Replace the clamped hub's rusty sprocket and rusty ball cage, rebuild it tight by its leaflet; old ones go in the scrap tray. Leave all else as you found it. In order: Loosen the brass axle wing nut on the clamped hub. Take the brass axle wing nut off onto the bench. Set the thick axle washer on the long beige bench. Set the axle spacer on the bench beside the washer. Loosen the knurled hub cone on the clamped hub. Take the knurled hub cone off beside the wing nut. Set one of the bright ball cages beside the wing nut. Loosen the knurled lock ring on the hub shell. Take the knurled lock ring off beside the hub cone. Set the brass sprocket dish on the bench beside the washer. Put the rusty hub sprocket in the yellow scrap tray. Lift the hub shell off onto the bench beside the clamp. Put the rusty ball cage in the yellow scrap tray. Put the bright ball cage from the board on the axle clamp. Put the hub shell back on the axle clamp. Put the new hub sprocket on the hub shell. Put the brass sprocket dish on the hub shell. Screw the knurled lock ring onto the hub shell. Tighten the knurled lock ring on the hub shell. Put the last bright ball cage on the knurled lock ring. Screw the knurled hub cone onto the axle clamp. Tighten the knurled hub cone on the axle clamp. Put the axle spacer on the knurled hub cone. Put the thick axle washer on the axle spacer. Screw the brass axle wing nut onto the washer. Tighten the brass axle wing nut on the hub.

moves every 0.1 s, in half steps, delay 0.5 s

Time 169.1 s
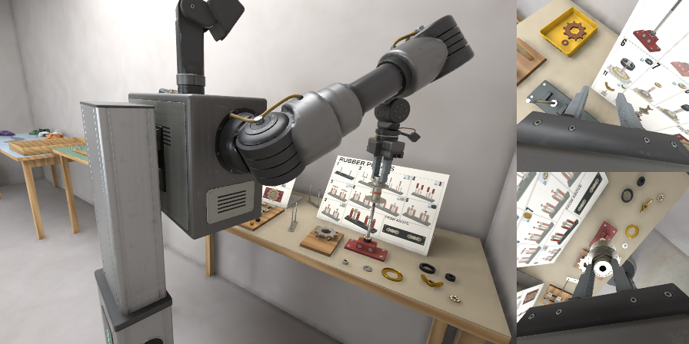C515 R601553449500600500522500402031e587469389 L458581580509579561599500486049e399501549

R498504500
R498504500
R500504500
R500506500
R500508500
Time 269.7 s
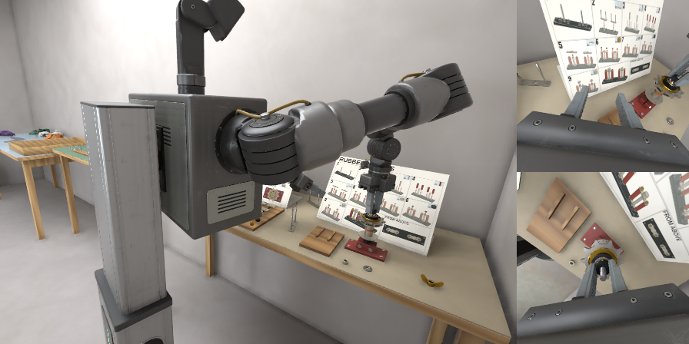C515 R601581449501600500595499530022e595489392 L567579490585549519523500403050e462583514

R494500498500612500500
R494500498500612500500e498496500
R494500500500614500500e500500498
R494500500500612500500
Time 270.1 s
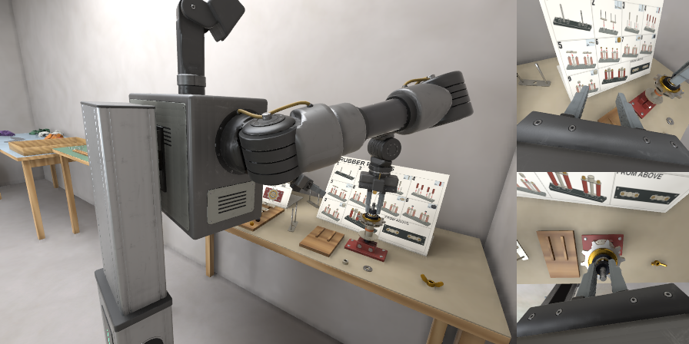C515 R601581449500600500589499454022e596492391 L567579490585549519522500403050e462582514

R494500500500612500500e500498500
R494500500502612502500
R494500502502610500500e498494500
R494500502500592500500e498494500
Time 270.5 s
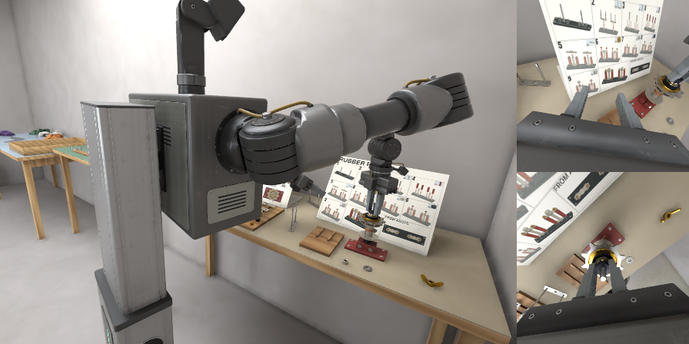C515 R601581449501600500532500405022e596492391 L567579490585549519522500403050e462583514

R494500502500572500500
R494500502502562500500
R494500502502558502500e502506496
R494500502502558502500
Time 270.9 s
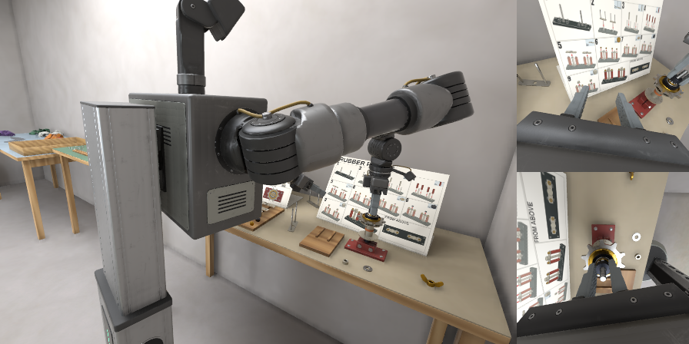C515 R601581448501600500457500410022e596492391 L567579490585549519522500403050e462582514

R496500502500558500500e498494502
R496500504500560500500
R496500504500556500500e500498500
R496500504502544500500
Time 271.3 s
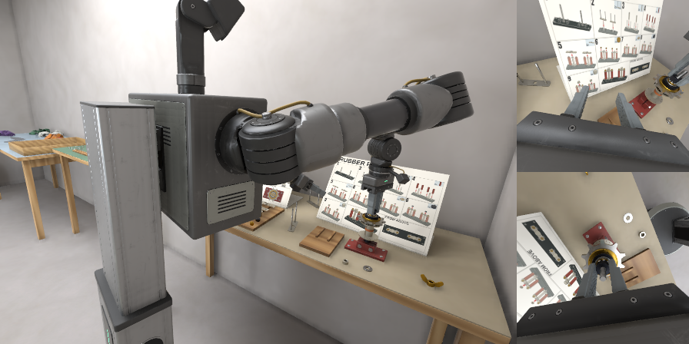C515 R601581448501600500416500446022e596492391 L567579490585549519522500403050e462582514

R500500500500484500500
hold
hold
hold
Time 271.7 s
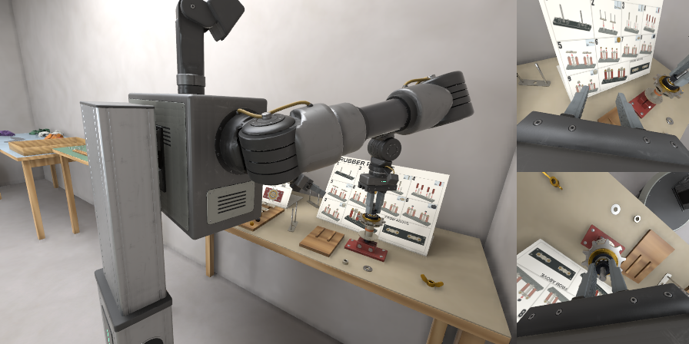C515 R601581448501600499402501482022e596492391 L567579490585549519522500403050e462582514

hold
R498500500500510500500
R498500500500522500500
R500500500500532500500e498496502
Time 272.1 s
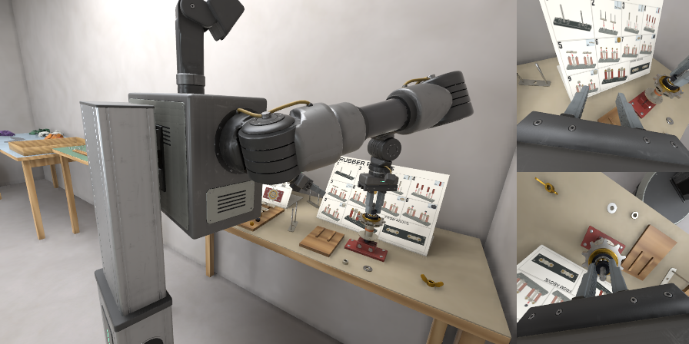C515 R601581448501600499401500485022e596492391 L567579490585549519523500403050e462582514

R500500500500534500500
R500500500500534500500e498494502
R500500500500532500500
R500500500500522500500
